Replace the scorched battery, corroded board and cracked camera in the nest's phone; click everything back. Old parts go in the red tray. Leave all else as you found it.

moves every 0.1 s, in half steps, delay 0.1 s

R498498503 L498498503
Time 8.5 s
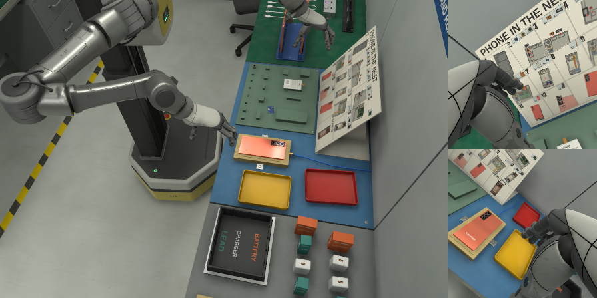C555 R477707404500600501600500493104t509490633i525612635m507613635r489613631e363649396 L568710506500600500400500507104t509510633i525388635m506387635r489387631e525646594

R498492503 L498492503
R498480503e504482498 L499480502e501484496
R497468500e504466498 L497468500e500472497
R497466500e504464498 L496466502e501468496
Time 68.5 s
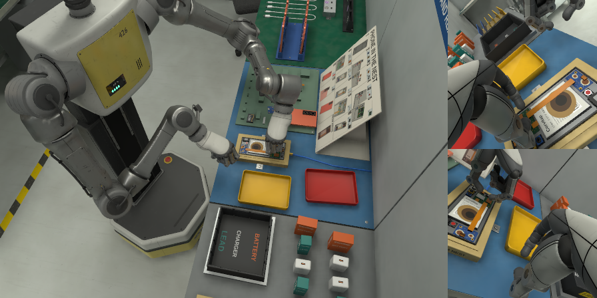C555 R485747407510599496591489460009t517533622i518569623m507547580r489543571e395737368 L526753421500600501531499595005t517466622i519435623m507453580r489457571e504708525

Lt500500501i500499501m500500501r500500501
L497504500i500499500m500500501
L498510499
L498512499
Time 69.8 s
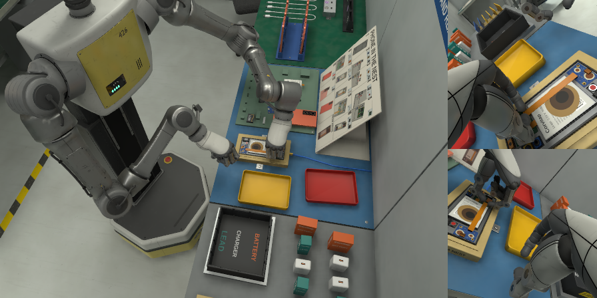C555 R485746407510599496591489460009t517533622i518569623m507547580r489543571e395737368 L527758420500600500531500595000t518460622i519438624m507453580r489457571e503710523

Lt500499500i500502500
Lt500497499i500503498m500500499
Lt501495498i501505497m500500497r500500497
Lm500500496
Lt501494498i501505498r500500497
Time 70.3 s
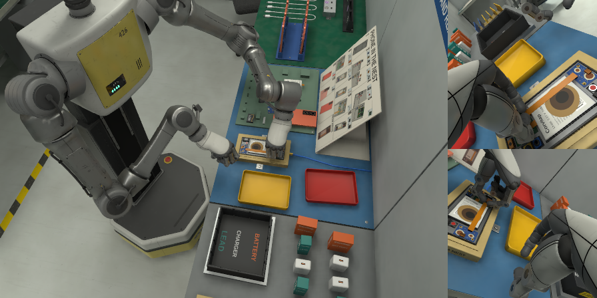C555 R485746407510599496591489460009t517533622i518569623m507547580r489543571e395737368 L527758420500600500531500595000t518459623i519441623m507453578r489456570e503710523

L496498499m500500497r500500497
Lt501493498i501506498m500500497r500500497
Lt501493497m500500497r500500497
Lt501493497m500500497r500499497
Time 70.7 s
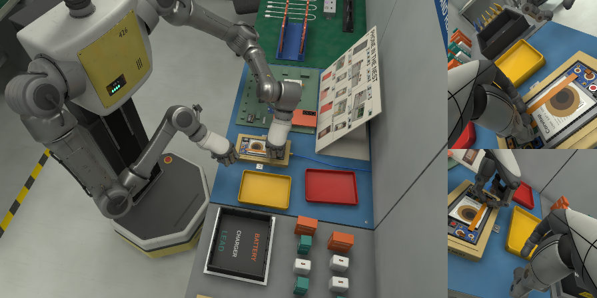C555 R485746407510599496591489460009t517533622i518569623m507547580r489543571e395737368 L527757420500600500531500595000t518459623i520441624m507453574r489456566e503710523

L497496500
L497494500t501493497m500500497r500499497
L496494499
L496492499t501493497m500500497r500499498
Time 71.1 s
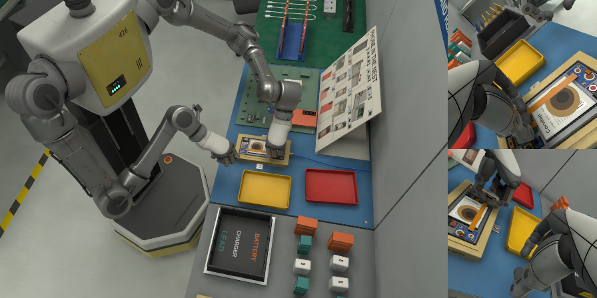C555 R485747407510599496591489460009t517533622i518569623m507547580r489543571e395737368 L527757420500600500531500595000t518459623i520441624m507453571r489455562e503710523

L496488499
L496486499
L497488500m500499499r500499499
L498488499t501494498m500499500r500499500
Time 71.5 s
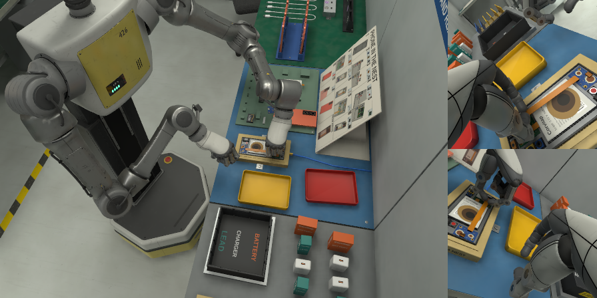C555 R485746407510599496591489460009t517533622i518569623m507547580r489543571e395737368 L526755420500600500531500595000t518458623i520441624m507453569r489454561e503709523

L498488499m500499501r500500501
L497490500
Lt500496498i500504498m500501502r500501502
Lm500501503r500501502
